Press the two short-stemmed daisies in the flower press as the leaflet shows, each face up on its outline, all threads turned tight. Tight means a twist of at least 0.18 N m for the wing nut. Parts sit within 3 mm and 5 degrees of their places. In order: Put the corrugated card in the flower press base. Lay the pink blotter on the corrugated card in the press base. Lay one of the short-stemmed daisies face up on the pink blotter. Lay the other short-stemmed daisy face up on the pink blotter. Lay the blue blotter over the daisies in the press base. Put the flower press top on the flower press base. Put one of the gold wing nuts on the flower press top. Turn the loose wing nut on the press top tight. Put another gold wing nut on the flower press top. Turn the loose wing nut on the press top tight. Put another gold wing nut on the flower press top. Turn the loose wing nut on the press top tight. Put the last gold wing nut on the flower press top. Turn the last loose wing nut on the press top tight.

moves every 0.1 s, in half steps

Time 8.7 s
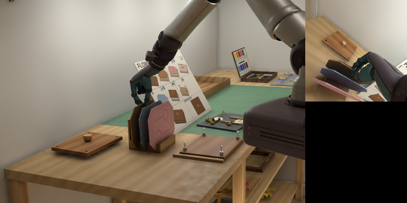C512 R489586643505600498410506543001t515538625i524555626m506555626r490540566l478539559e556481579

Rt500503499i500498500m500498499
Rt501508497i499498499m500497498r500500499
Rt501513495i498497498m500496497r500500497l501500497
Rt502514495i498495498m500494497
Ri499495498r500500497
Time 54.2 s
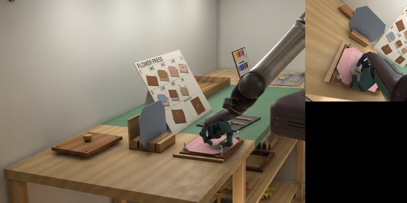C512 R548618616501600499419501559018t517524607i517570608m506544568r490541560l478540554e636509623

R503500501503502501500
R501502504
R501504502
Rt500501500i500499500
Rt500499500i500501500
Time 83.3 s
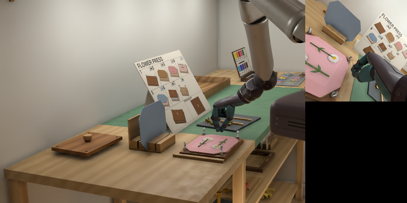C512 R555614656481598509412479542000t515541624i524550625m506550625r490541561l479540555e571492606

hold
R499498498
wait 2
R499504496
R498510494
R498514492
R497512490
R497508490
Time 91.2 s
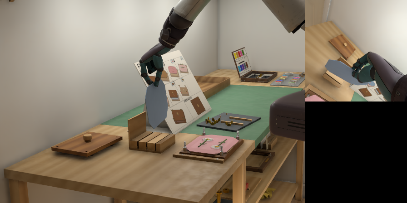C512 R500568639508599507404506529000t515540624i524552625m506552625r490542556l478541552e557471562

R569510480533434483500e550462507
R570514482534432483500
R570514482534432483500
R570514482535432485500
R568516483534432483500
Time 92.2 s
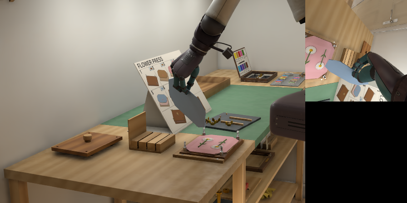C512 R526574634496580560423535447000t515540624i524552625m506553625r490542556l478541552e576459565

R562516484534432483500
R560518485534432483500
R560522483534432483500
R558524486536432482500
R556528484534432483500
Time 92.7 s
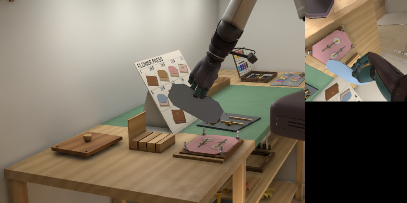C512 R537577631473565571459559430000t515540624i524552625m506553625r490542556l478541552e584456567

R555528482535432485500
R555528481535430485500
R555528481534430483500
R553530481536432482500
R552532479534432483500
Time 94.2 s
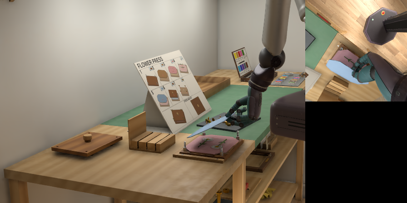C512 R559595621420546538541589480000t515540624i524552625m506552625r490542556l478541552e591461583

hold
hold
hold
R500508500501500502500
R498518501
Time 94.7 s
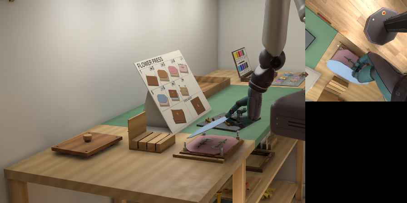C512 R559596620419545538541589481000t515540624i524552625m506552625r490542556l478541552e590461583

R496532501501500504500
R495538504502500506500
R499540503
R503536501
R509534495e459536523
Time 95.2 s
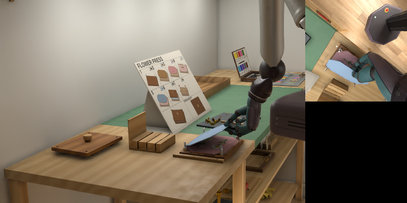C512 R558603621418543538539590481000t515540624i524552625m506552625r490542556l478541552e583468590

R512534492e451540518
R512534492e446542515
R511532494e452540513
R510526497e459534509
R508518498e468526504
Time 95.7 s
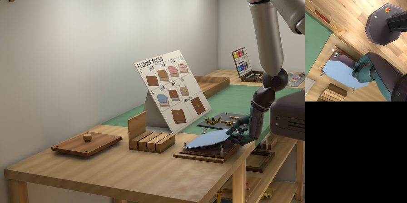C512 R560610620418543538539590482000t515540624i524552625m506553625r490542556l478541552e573476593

R506510498
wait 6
R501500497
hold
hold
hold
Rt500510497r500501500l500501499
Rt500505498i499497499m500498499
Rt500499500i500501500m500501500r500499500l500499500
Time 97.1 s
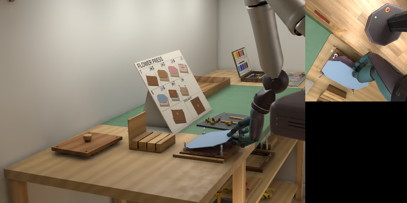C512 R560611620418543538539590482000t515540624i524553625m506553625r490543556l478542551e570478594

Rt500497500i500502500m500502500r500499500l500499501
Rt500496500i500504500m500503500
Ri500503500m500503500
Rt500499500i500503500
hold
hold
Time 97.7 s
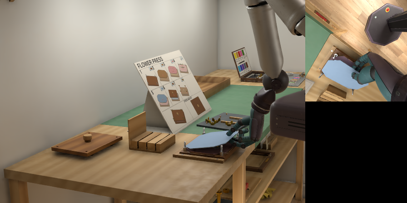C512 R560611620418543538539590482006t515536624i524558625m506557625r490541556l478541552e570478594

hold
R529504485e482516502
R556506472499500498500e464528499
R573496464493500483500e464504474
R566478469487500473500t500495500i500506500m500506500r500499502l501500502e494462447
R541456485488504475500t500484500i500516500m500517500l501498503e528428435
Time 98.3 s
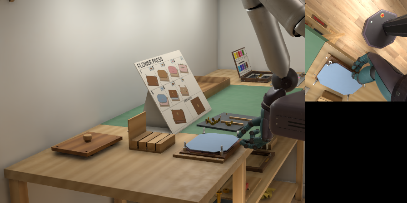C512 R570611615421550536545587479008t515535624i524559625m506559625r490541557l478541552e566479590

R517442507493510485500t500484500i500515500r500499506l501498505
R486440548499526498500r500500504
R461448588502542506500r500500503l500500503
R439458614504556511500r500500502
R428466624504564518500r500500502l500500502
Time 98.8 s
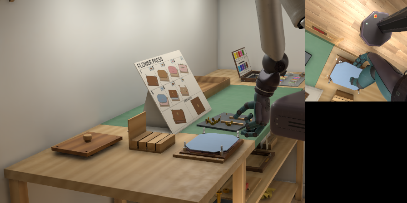C512 R567600626431553550542585467039t514520624i524574625m506574625r490540563l478539558e574467581

R418470620501568523500r500500502
R412474614498570528500r500500502
R406476601497570530500r500500502
R401476590496570533500
R396476577493568536500
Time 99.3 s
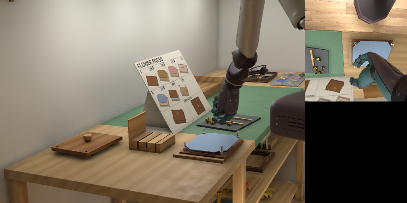C512 R550595650455543578506589454040t514519624i524574625m506574625r490540566l478539559e574468583

R395476567489566539500
R394478555487564540500
R392480545485562540500
R389480535482560543500
R389480527480560544500
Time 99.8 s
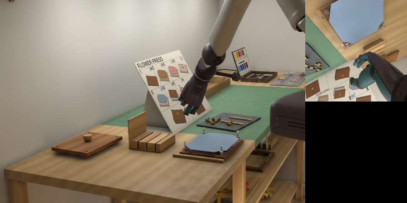C512 R528591662482542589461580454040t514519624i524574625m506574625r490540566l478539559e575472590

R388480519478558545500
R385480509477556545500
R385484501475554546500
R385486494473552546500
R387494488470552545500
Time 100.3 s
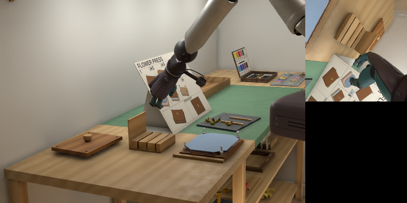C512 R505588664503555583422554467040t514519624i524574625m506574625r490540566l478539559e569478593

R385498482468550546500
R385506476466550546500
R386512471465548547500
R389518466462548546500
R390522464459546544500
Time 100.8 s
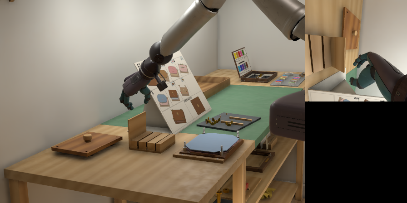C512 R481591659509576564402519491040t514519624i524574625m506574625r490540566l478539559e559487592

R392528459459544544500
R391532455457544543500
R394536452455542544500
R396536451454542542500
R402534449454540540500
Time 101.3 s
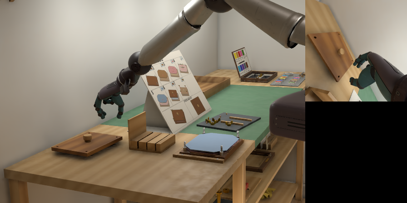C512 R458598649499594535403491521040t514519624i524574625m506574625r490540566l478539559e549500590

R408530449455536537500
R425522456462530533500
R443516466471524526500
R464510478480516517500
R479506488488510510500
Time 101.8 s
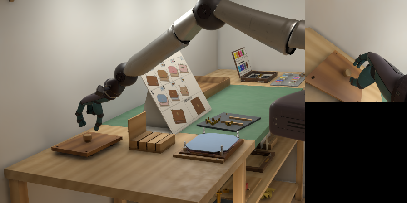C512 R442604639484598512413480545040t514519624i524574625m506574625r490540566l478539559e542511588

R492502494
hold
hold
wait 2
R502498499498500501500
R502500499
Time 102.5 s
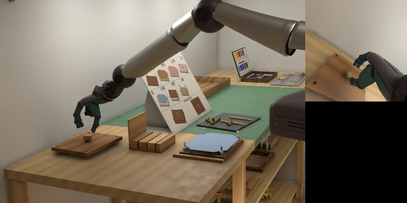C512 R440604639482598510414479547040t514519624i524574625m506574625r490540566l478539559e542512588

R504514501
R504532501
R504546501
R504548501
R504534499
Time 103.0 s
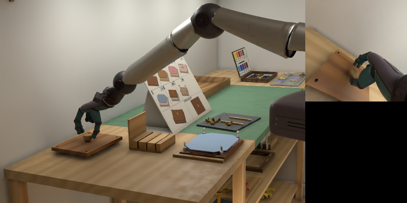C512 R441611639482598509414480547040t514519624i524574625m506574625r490540566l478539559e541517589

R504516499
hold
Rt501505500i500494500m500494500
Rt501511500i500488500m500488500
Rt500511500
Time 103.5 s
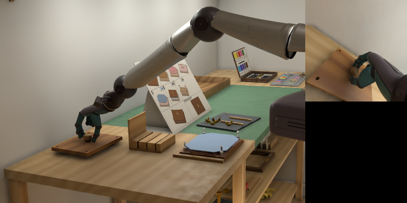C512 R441613639482598510414479547029t515524624i524568626m506569625r490540566l478539559e541519589

Rt501509499i499496499m500496499r500500499
Rt502522493i498492496m500492495r500500497l501501498
Rt504535485i497484494m499485492
Rt504537483i498482493m499482491r500500497l501501497
Rt504537483i497479493m499480491r500500497
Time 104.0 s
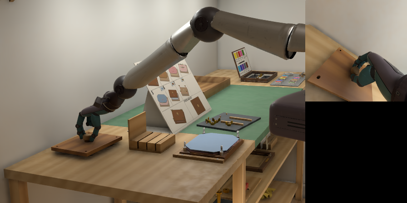C512 R441613639482598509414480547021t515530623i524566625m505566625r490540563l479540557e541519589

Rl500500498
Rr500500497l500500498
Rt504535484i498480493m501481492l500500498
Rt504532486i498481494m502483493r500501497l500501498
Rt503530487i498483494m501484493l500501498
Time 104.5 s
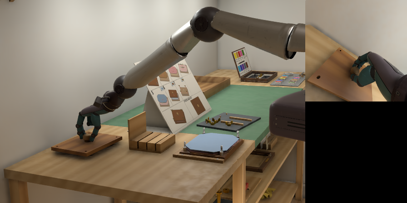C512 R441613639482598509414480547021t516529624i524565625m506566625r490541558l479541553e541519589

Rt502528489i498484494m500485493r500501498l500501498
Rt501526490i498485495m500486494l500501498
Rt501524491i498486495m500487494r500501499
R503496501t501523492i498487496m500487495
Rr499501499
Rr499501499
Rt501525491
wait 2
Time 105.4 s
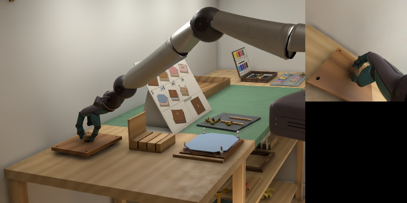C512 R441613639482598509414480547021t515529624i524565625m506565625r490543556l478542551e541519589

R504490499
R504480499
R506458498
R510434499
R525408498t502524492
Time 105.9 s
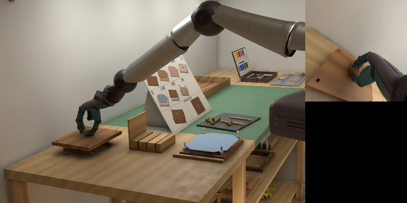C512 R441606639482598510414479547021t514529624i524564625m506565625r490543556l478542551e542515589

R539390496
R551378494
R559380494500498500500
R579408492
R601442489i498489496m500489495
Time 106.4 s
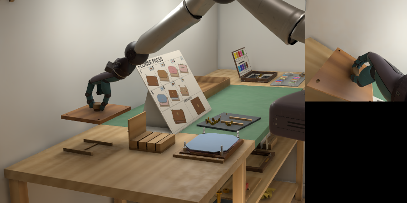C512 R453585638481598510414479547021t514528624i524564625m506565625r490543556l478542551e552493588

R621474485499498498500
R631488484t503524492
R635496482498496501500
R636498484t504526491m499488495
R636498484498496501500
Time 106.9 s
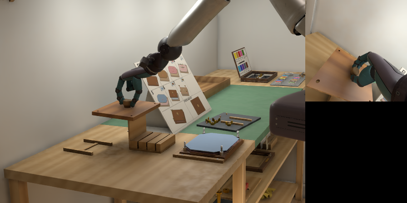C512 R479583635481598510413479545021t514528624i524564625m506565625r490543556l478542551e569477591

R636498484
R637498482
R635502482499498498500t504527490i497488496
R633510483497496499500
R631524484
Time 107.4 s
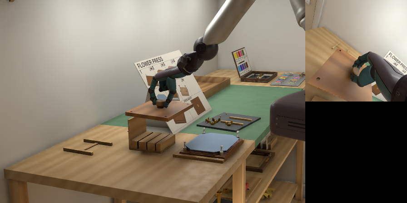C512 R507584631481598509412479544021t515528624i523564625m505565625r490543556l478542551e589469595

R630536486m500487495
R627544485500498500500t503528490i498487496
R621546485500498500500t503528489
R615544485
R594538487498498501500
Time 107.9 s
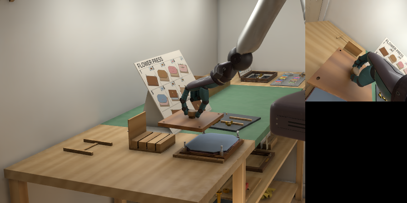C512 R532593628481598509412479543021t515528624i523565625m505565625r490543556l478542551e605470601

R574530487
R548518491t503527490
R530510495
hold
R508500498t502526490i499487496m500488495
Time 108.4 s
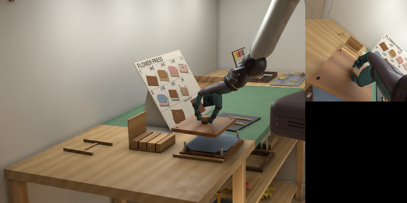C512 R540597627481598508412479542021t515528624i523565625m505565625r490543556l478542551e612473604

hold
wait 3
Rt502525491i498488496
R499498498
hold
hold
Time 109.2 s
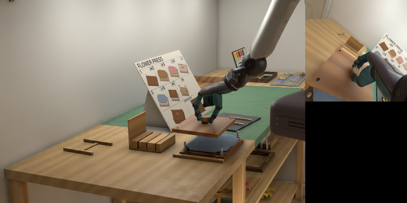C512 R540597627481598508412480542021t515528624i524564625m506565625r490543556l478542551e612473604

Rm500489495
hold
hold
R520512496502502499500t503525491m500488495
R534524494
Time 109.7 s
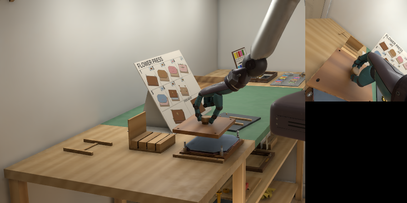C512 R541598627481598508412479543021t515528624i524564625m506565625r490543556l478542551e612473604

R537534492502504499500
R531534492
R520524496502500499500
R511514496
R506506498
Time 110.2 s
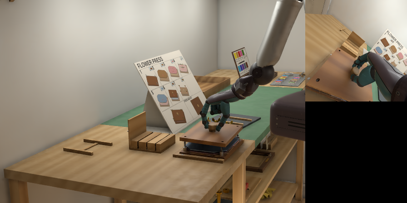C512 R546603626482598509412479543021t515528624i524564625m506565625r490543556l478542551e612476607

R501502496499502498500
R499500496499504498500
R495500497499506498500
R496500501
R499500503497502499500
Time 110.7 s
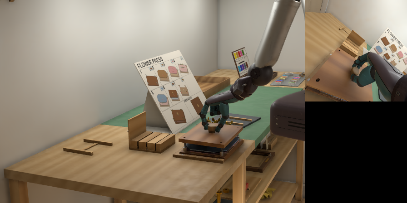C512 R545604626483598509413480545021t515528624i524564625m506565625r490543556l478542551e610476607

R503500503497496499500
R505498503499494498500
R506498500500494500500
R505500496
R501500496498502501500
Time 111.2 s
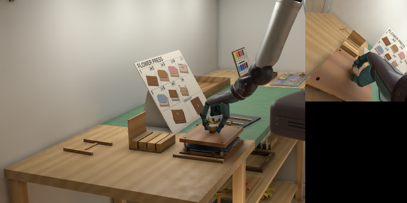C512 R546605626483598508412481543021t516528624i525564625m506565625r490543556l478542551e612477608

R498500494499504498500
R497500497499506498500
R496500499
R499500503
R501500504497498499500
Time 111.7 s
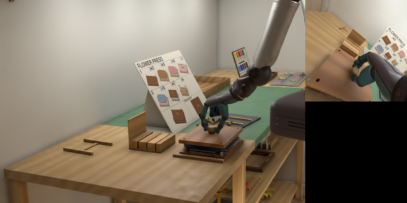C512 R545605626484598508413483546021t515528624i525564625m506565625r490543556l478542551e609477608

hold
R504498499
R503498495
hold
R501498497t504526490i497488496
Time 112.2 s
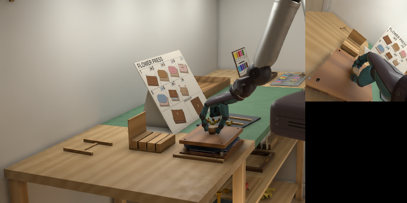C512 R546605626485599506412484545021t515528624i524564625m506565625r490543556l478542551e610477608

hold
hold
R501500497
R501504497
R501508497
R502510499
